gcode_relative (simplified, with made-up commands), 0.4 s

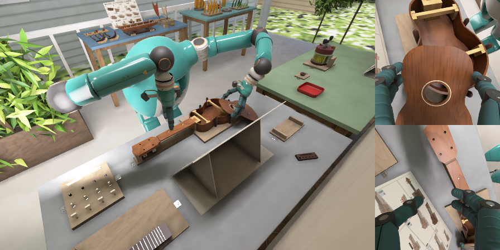R 424 -193 196, 0 0 -100, -90 43 0, 48, tips 0 -33 145, 12 32 147, -12 32 147. L 409 164 83, -27 -45 -85, -92 37 9, 117, tips 0 68 146, 12 -66 147, -12 -66 147. Base. Camera 876 -440 646, -59 43 -68, 61 79 -3

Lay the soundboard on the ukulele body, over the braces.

T1 G91 G1 X0.0 Y0.0 Z0.0 A0.0 B0.0 C0.0 S48.4
T2 G91 G1 X0.3 Y0.4 Z13.2 A3.7 B-1.9 C1.3 S102.6
